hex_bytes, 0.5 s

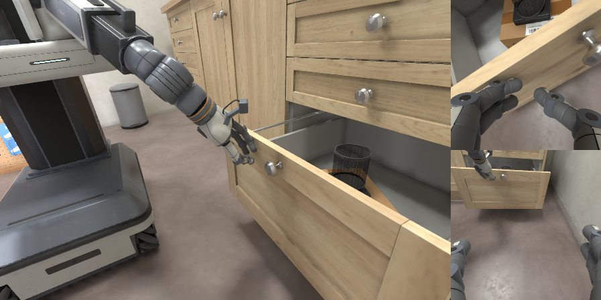R -427 86 93, 85 46 27, 36 -13 -92, 126, tips 0 -75 146, 12 74 147, -12 74 147. L 29 257 480, 56 80 24, -7 33 -94, 15, tips 0 18 145, 12 -12 145, -12 -16 146. Camera 475, -5 45 89, 99 10 0

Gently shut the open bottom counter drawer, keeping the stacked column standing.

7FF7FF7FE800800800000800800800800800800800800800B5758BB167837F86A5CE88008008008007B9811800800800
